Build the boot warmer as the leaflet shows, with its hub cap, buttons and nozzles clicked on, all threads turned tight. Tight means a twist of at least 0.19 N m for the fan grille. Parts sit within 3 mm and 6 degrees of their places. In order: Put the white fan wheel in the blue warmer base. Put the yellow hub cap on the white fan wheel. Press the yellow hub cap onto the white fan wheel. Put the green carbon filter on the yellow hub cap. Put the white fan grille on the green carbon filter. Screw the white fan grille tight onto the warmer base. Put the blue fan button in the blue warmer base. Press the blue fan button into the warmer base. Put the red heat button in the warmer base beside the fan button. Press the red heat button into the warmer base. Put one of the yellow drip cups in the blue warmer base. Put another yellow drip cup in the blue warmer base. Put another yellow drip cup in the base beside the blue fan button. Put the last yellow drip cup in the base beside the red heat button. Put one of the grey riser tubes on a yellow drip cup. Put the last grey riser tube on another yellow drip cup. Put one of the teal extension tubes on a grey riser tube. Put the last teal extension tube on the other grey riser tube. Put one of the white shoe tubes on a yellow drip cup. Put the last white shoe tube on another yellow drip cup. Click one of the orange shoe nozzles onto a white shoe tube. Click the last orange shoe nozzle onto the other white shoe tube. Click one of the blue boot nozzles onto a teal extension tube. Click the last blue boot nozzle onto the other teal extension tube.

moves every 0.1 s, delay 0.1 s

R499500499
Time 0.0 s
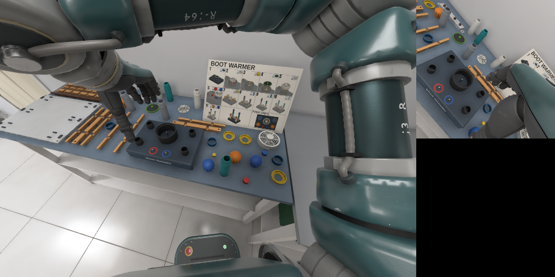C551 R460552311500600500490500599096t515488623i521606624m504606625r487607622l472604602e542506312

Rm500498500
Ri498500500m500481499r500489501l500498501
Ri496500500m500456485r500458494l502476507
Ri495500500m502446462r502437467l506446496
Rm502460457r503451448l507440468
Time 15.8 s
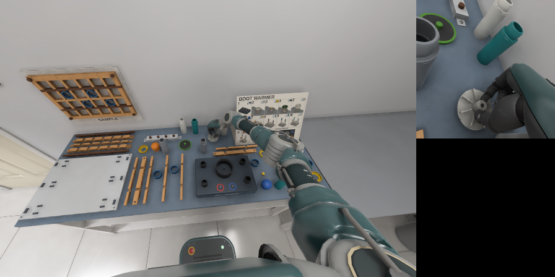C551 R506670395500600500419500558004t515533625i515561626m507544569r490540561l479539555e561592313

R507471455500496500500e551482484
R507471453500496500500m500500497l500501498e546481483
R507471452499495500500
R507472452499495501500m500501498r499501499
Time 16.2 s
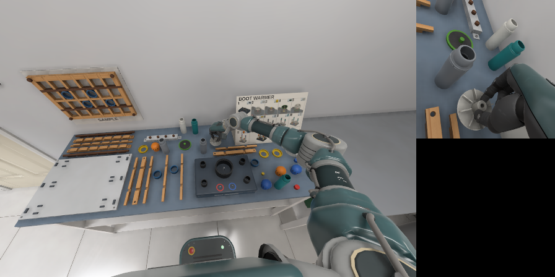C551 R510659378501600501416500554005t516533625i515561626m507544566r490541559l479540553e582584308

R508472453499495500500
R508475453499496500500
R507479453499496500500
R508486452500495500500e526487477
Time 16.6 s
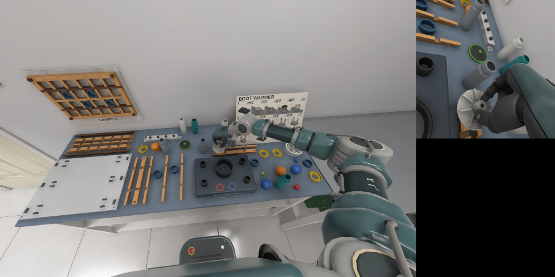C551 R513648359500600500412500548005t516533625i515561626m507545565r490542558l479541552e597578299

R508491451500495500500
R508496454499496500500
R506499460499496500500
R503500474
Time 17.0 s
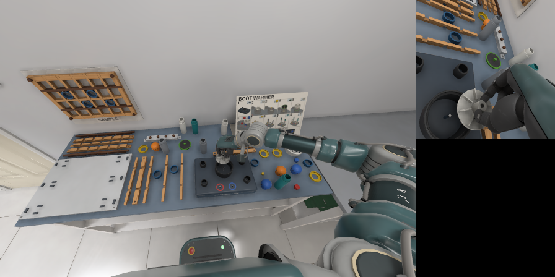C551 R517644340500600500410500543005t516533625i515561626m507545565r490542558l478541552e607573289

R501500488
R499500497
hold
hold
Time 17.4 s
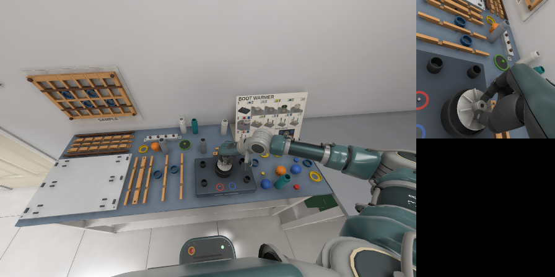C551 R518644334500600500409500541005t516533625i515561626m507545565r490542558l478541552e609573286

R499507499
R500517499t499509498r500501499
R500521499
R499517499
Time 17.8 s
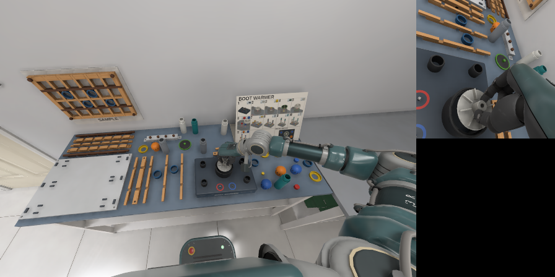C551 R518647334500600500409500541005t516533625i515561626m507545565r490542558l478541552e609574286

R499513499
R499512499
R499512499
R499512499
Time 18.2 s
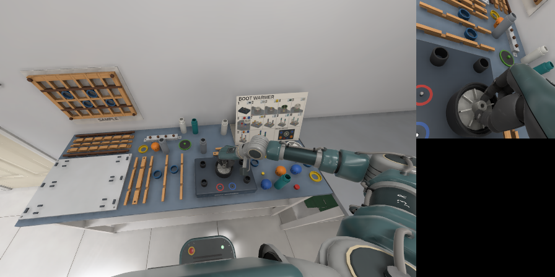C551 R518653334500600500409500541005t515533625i515561626m507545565r490542557l479541552e608577286

R499513499
R499512499
R499510499
R499507499
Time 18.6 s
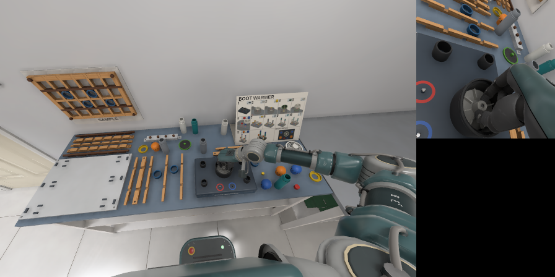C551 R518659334500600500409500541005t515533625i515561626m507545565r490542557l479541552e607579287

R499504498
hold
hold
Rt501508498i501492498
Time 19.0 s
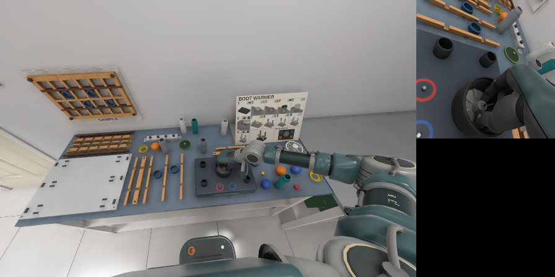C551 R518660334500600500409500541005t515533625i515561626m507545565r490542557l479541552e606580287

R499500499t500503499i500496499
Rt500499500i500500499
R499497499i500501500
R499482498t500498500i500502500
R500468498t500498500i500502500
R501471499t500496500i500503500e507484498
R506483499t500495500i499504500m500500502r500499504l500499503
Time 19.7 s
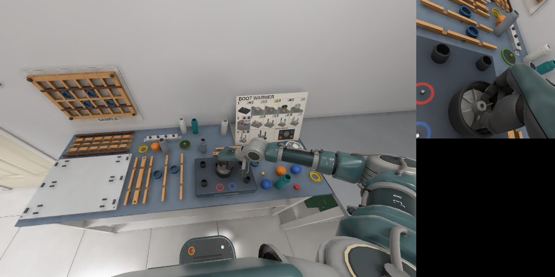C551 R518654333500600500409500541009t515530625i515564626m507545564r490542557l479541552e608577286

R521489500m500497505l500499504
R536488501t501499499m500499504l500499502
R543493501r500500502l500500502
R542501500i500499500m500500502r500500502
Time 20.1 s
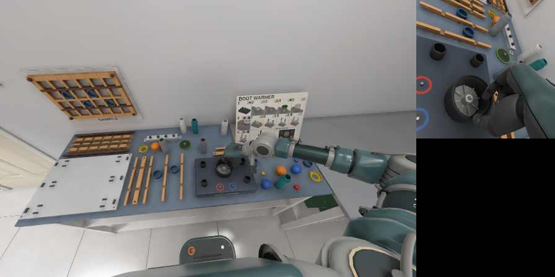C551 R525649334500600500409500541014t514526625i515567626m507543568r490541561l478540555e613571281

R544509500r500500502l500500503
R547514501m499500502r500500502
R548519501m499500502r500500502
R547522501m500500502r500500502l501500501
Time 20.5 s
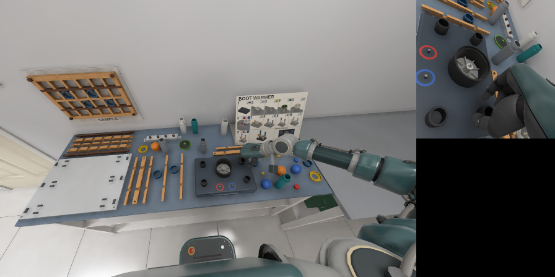C551 R543650335500600500409500541013t515527624i515567626m507543570r490541563l478540558e618567272

R546524501500499499500m500500502
R545525501m500500502r500499501
R540524500r500499501l500499501
R532520500m500501502
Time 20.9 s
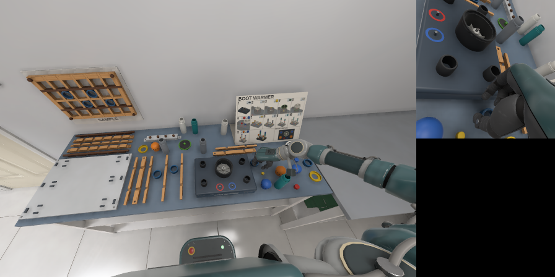C551 R562659336500600500408500540013t515527624i515567626m506543572r490541565l479540559e619568268

R517511499
R505503499
hold
hold
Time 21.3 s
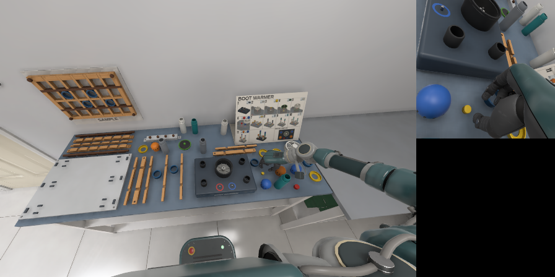C551 R573666336500600500408500540013t515527624i515567626m506544574r490540566l478539560e619569267

hold
hold
Re500507494
Re499513493
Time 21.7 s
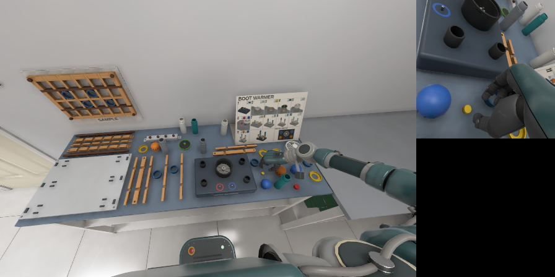C551 R574666336500600500408500540013t515527624i515567626m506544574r490540566l478539560e619569267

Re499514492
Re499513493
Re499513491
Re498514492
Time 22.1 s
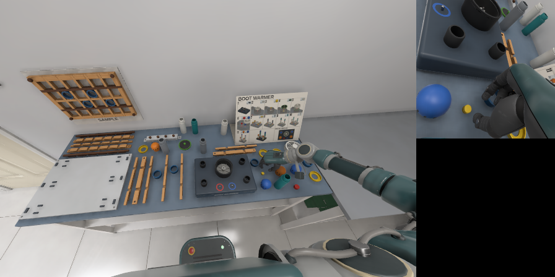C551 R574666336500600500408500540013t515527624i515567626m506544574r490540566l478539560e619574264

Re497516492
Re497516491
R498500499e496518490
Re495519490
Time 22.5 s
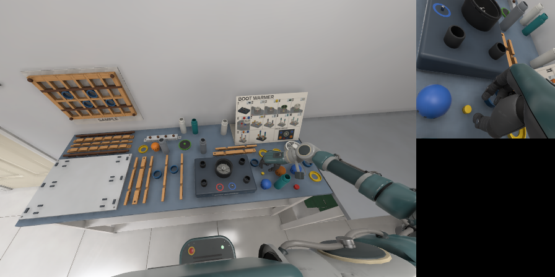C551 R574666336500600500408500540013t515527624i515567626m506544574r490540566l478539560e618580260

Re493523490
Re491525489
Re489527489
Re486529489
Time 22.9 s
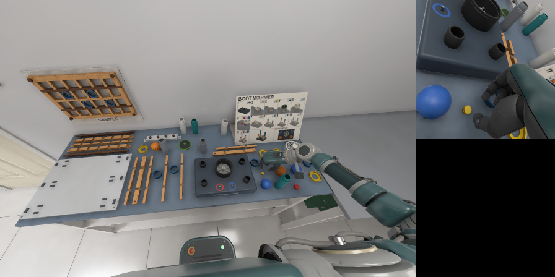C551 R573667336500600500408500540013t515527624i515567626m506544574r490540566l478539560e615589256

R498499499500499500500e484531490
Re481532491
Re480531493
R499500499
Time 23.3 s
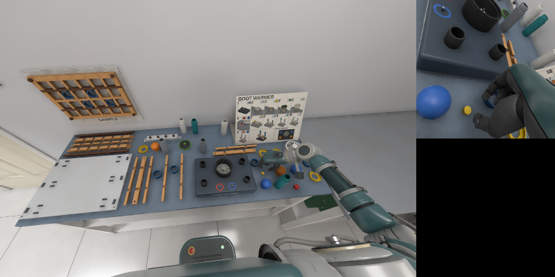C551 R574666336500600500408500540013t515527624i515567626m506544574r490540566l478539560e609601251

Re493509499
hold
hold
hold
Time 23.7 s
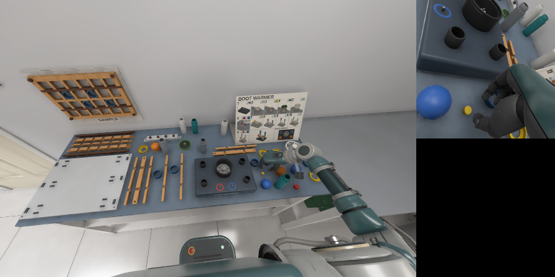C551 R574667336500600500408500540013t515527624i515567626m506544574r490540566l478539560e605606250

R499509497
R499518495
R498523495
R498520497
R499516499
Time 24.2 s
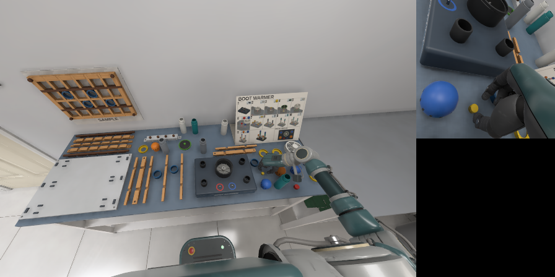C551 R573673335500600500408500540013t515527624i515567626m506544574r490540566l478539560e604608250

R500510500
R499505499
hold
hold
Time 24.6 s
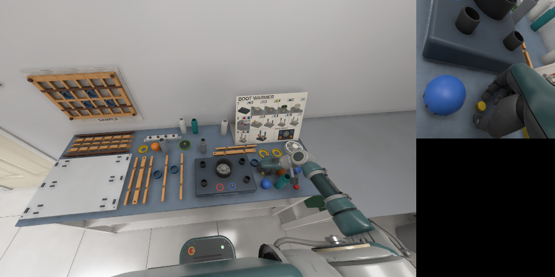C551 R573678335500600500408500540013t515527624i515567626m506544574r490540566l478539560e602610250

hold
Rt500502500i501495499
Rt500504500i501493499
Ri501494500
Rt499504500i500496500
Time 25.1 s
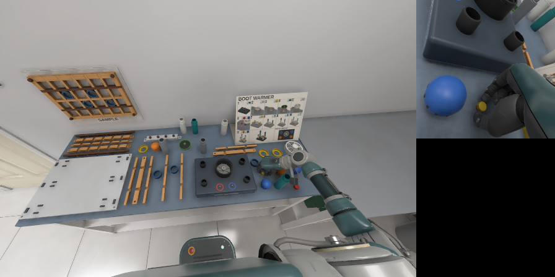C551 R573678335500600500408500540008t515529624i516562625m506544574r490540566l478539560e602610250

Rt499503500i500496500
Rt500504500i501495500
Rt501502499i501497499l501500499
Rt501506498i501493497m500500497r500500498l501501498
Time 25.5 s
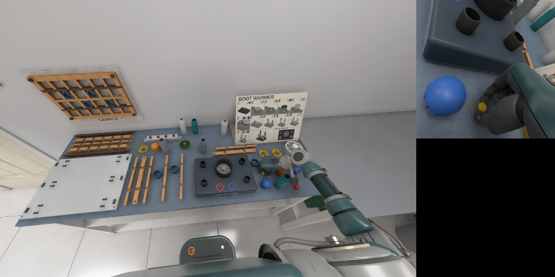C551 R573678335500600500408500540005t515532625i516560626m506544574r490540566l478539560e602610250

R499499499t501508498i501492497r500500497l501500497
R497489499m500500497r500500497l501500497
R494477499t501507498i501494498m500500497r500500497l501500497
R484466500t500504499i500496499m500500497r500500497
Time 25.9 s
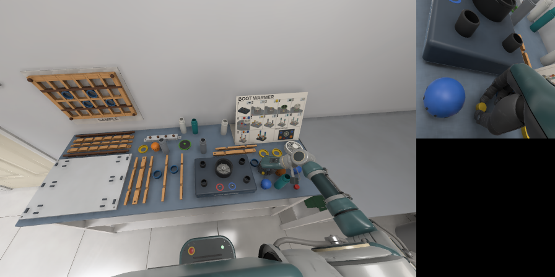C551 R573676335500600499408500540004t515532624i516558625m506544572r490540563l479539557e602610250

R473461499t500503499i500497499m500500497l500501498
R463462499r500501498
R458467498500501500500
R453472499
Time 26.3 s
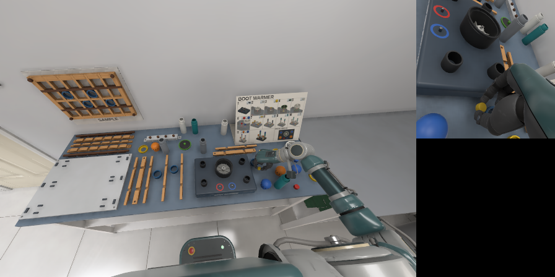C551 R564662335500600500408500540005t515531624i516559625m507544568r490540560l479540554e605607250

R449475499
R446477499
R446480498
R447485498
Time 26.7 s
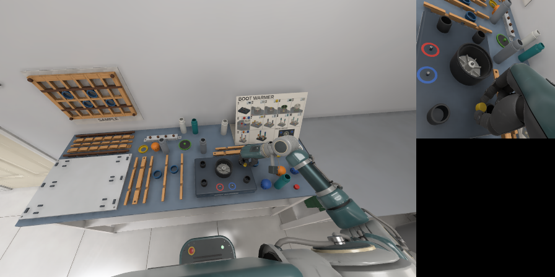C551 R541650335501600500409501541005t515531624i516559625m507544568r490541560l479540554e602609255

R449490498
R455496499e475518516
R464500499
R479502498
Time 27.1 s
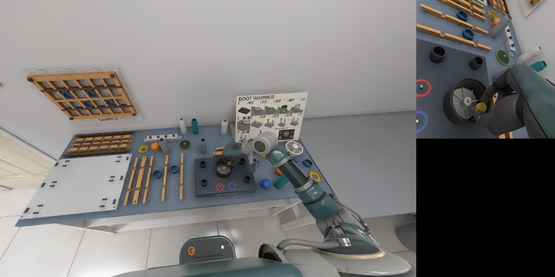C551 R522647334500600500409500541005t515531624i516559625m507544568r490541560l479540554e593615263

hold
hold
R500499499
R499501499
